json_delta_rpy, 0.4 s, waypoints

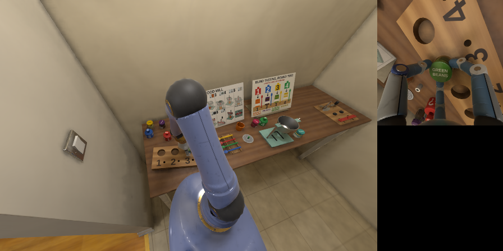R 414 30 64, 11 -26 -96, -29 92 -28, 39, tips 0 -27 146, 25 14 146, -24 13 146. Base. Head -14 50. Camera 15 132 784, 62 -16 -77, -24 -97 0

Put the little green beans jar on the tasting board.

{"arm": {"position": {"x": 0.0, "y": 0.0, "z": 0.2}, "grip": 0.31, "thumb": {"thumb_x": 0.0, "thumb_y": -2.8, "thumb_z": 0.1}, "index": {"index_x": 2.2, "index_y": 2.0, "index_z": 0.3}, "middle": {"middle_x": -2.7, "middle_y": 1.4, "middle_z": 0.3}}, "base": {"forward": 0.1, "left": 0.1, "turn_left": 0.0}}
